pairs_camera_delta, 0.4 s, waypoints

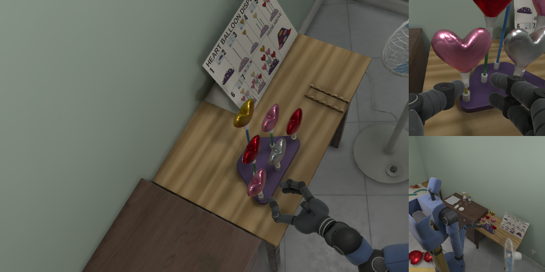R 234 184 1436, -57 -37 74, 72 -67 21, 34, tips 0 -29 177, 15 28 178, -15 28 178. Base. Camera 1526, -16 -43 -89

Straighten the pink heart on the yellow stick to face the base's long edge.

position x=-13 y=+26 z=+21 rotation rx=+11.5 ry=-10.4 rz=+5.1 grip=-1 thumb thumb_x=+0 thumb_y=+0 thumb_z=+0 index index_x=+0 index_y=+0 index_z=+0 middle middle_x=+0 middle_y=+0 middle_z=+0 | base forward=+0 left=+0 turn_left=+0.0
